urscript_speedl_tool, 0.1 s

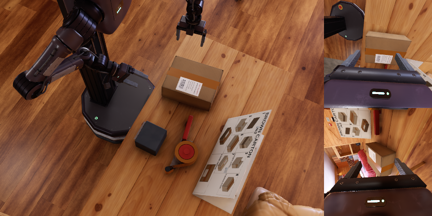R -99 1444 808, 85 50 -15, -49 87 9, 99. L 135 1357 977, -3 99 -13, 95 -1 -31, 105. Base. Camera 1624, 0 91 42, 100 0 0

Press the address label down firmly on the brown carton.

speedl(in_tool([0.000, 0.000, 0.000, 0.00, 0.00, 0.00]), a=5) # right
rq_move(26) # right
speedl(in_tool([0.090, -0.024, -0.047, 0.00, -0.13, 0.04]), a=5) # left
rq_move(5) # left
set_base([0.000, 0.000, 0.00])
